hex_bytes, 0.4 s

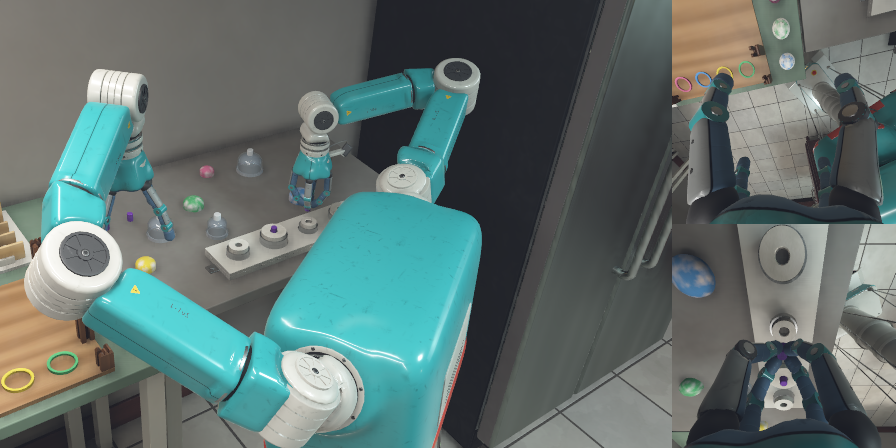R 32 933 1428, -1 100 -1, -13 -1 -99, 8, tips 0 -11 122, 9 0 123, 0 10 122, -13 0 123. L -255 722 1008, 0 100 0, 33 0 94, 126, tips 0 73 123, 73 0 123, 0 -73 123, -73 0 123. Base. Camera 1023, 5 57 82, 100 -10 0

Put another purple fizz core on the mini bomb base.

82D7E7816800800800FFF800800800800800800800800800800800800800800800800800800000800800800800800800800800800800800800800800800
